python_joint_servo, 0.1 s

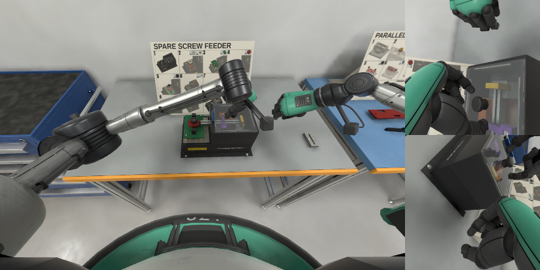R joints 42 78 -50 108 103 -51 -81, 463 -292 1013, 43 -7 -90, 3 100 -7, 6, tips 15 32 124, 15 62 126, 7 44 74, -9 40 66, -22 39 60. L joints 62 10 -70 104 28 -85 22, 447 -109 1060, 28 23 -93, -64 77 -1, 29, tips 15 -16 125, 15 -77 126, 6 -44 74, -10 -40 66, -21 -39 59. Torso joints 364. Base. Head 0 52. Camera 87 0 1413, 59 0 -80, 0 -100 0
right.servo_j([0.733, 1.366, -0.865, 1.883, 1.802, -0.883, -1.410])
right.gripper.move(0.006)
right.move_thumb(0.015, 0.032, 0.124)
right.move_index(0.015, 0.062, 0.126)
right.move_middle(0.007, 0.044, 0.074)
right.move_ring(-0.009, 0.040, 0.066)
right.move_little(-0.022, 0.039, 0.060)
left.servo_j([1.075, 0.181, -1.217, 1.821, 0.486, -1.490, 0.386])
left.gripper.move(0.029)
left.move_thumb(0.015, -0.016, 0.125)
left.move_index(0.015, -0.077, 0.126)
left.move_middle(0.006, -0.044, 0.074)
left.move_ring(-0.010, -0.040, 0.066)
left.move_little(-0.021, -0.039, 0.059)
torso.move(0.364)
base.move(0.000, 0.000, 0.000)
head.move(-0.001, 0.907)

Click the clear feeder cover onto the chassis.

right.servo_j([0.734, 1.366, -0.865, 1.885, 1.800, -0.883, -1.407])
right.move_middle(0.006, 0.044, 0.073)
right.move_ring(-0.010, 0.040, 0.065)
left.servo_j([1.059, 0.240, -1.186, 1.888, 0.488, -1.448, 0.381])
left.gripper.move(0.030)
left.move_little(-0.021, -0.038, 0.059)
